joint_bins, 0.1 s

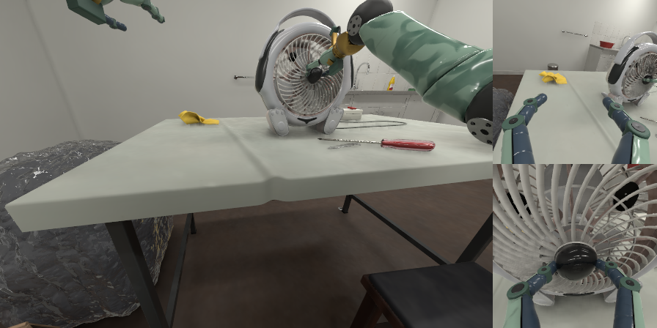R joints 62 40 -19 87 35 -61 105, 620 -305 929, 92 -1 -39, -2 -100 0, 36, tips 0 -23 96, 0 24 96. L joints 146 49 -134 132 8 -48 -150, 488 93 983, 93 -34 -15, -33 -94 10, 59, tips 0 36 97, 0 -35 97. Torso joints 213. Head -10 23. Camera 132 -17 877, 90 -17 -39, -18 -98 0

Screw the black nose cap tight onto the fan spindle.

128 128 128 128 128 128 128 66 128 117 136 128 141 141 128 128 128 128 128 128 128 184 128 128 128 128 128 128 128 128 128
